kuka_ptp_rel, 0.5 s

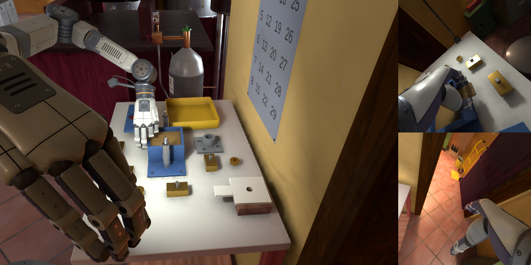R joints 97 13 -57 78 55 -106 52, 624 -35 399, 0 0 -100, 100 0 0, 96, tips 15 -12 123, 21 106 124, 4 106 125, -13 107 122, -28 104 102. L joints 79 104 -101 106 126 -55 -78, 342 470 55, 0 0 -100, -48 88 0, 30, tips 15 -25 124, 24 -70 125, 6 -70 125, -9 -40 60, -21 -39 54. Torso joints 637. Base. Camera 785 -161 598, -30 77 -56, 92 38 3

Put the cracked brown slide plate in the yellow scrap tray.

R: PTP_REL {A1 -0.09, A2 0.06, A3 -0.01, A4 0.10, A5 -0.02, A6 0.04, A7 0.03}
L: PTP_REL {A1 4.17, A2 1.44, A3 0.64, A4 1.14, A5 -1.68, A6 -4.03, A7 3.21}
L: GRIP(15.1)
L: SET_ring({ring_x 0.1, ring_y -0.8, ring_z -1.6})
L: SET_little({little_x -0.9, little_y -1.2, little_z -2.6})
